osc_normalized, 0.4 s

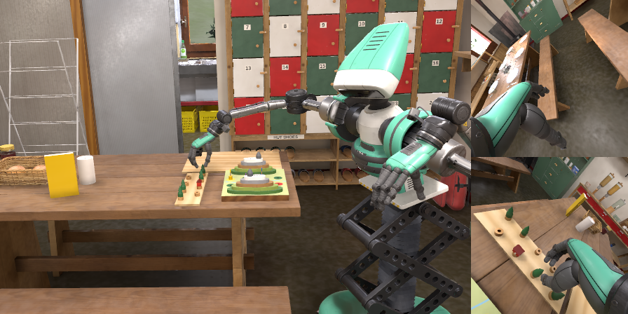R 621 -486 90, 5 0 -100, 100 0 5, 23, tips 15 27 124, 24 66 125, 6 66 125, -10 40 66, -21 39 59. L 374 544 285, -1 0 -100, -100 0 1, 96, tips 15 12 123, 21 -106 124, 4 -106 125, -13 -107 122, -28 -104 102. Base. Camera 986 1407 693, -25 -92 -29, -96 27 -3

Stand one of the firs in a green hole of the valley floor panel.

[0.001, 0.000, -0.017, 0.000, 0.000, 0.000, 0.51, 0.000, 0.000, 0.000, 0.000, 0.000, 0.000, 0.000, 0.000, 0.000, 0.000, 0.000, 0.000, 0.000, 0.000, 0.000, 0.000, 0.000, 0.000, 0.000, 0.000, 0.000, -1.00, 0.000, 0.000, 0.000, 0.000, 0.000, 0.000, 0.000, 0.000, 0.000, 0.000, 0.000, 0.000, 0.000, 0.000, 0.000, 0.000, 0.000, 0.000]
